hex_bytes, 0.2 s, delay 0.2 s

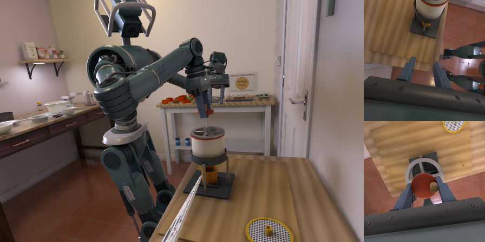R 66 167 694, 16 98 -7, -38 0 -93, 52. L 137 180 931, -15 88 -45, -95 0 33, 40. Base. Camera 454, -2 27 96, 100 9 0

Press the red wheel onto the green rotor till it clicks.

7FA8008067FF7FE8089DE800800800800800800A29800800800
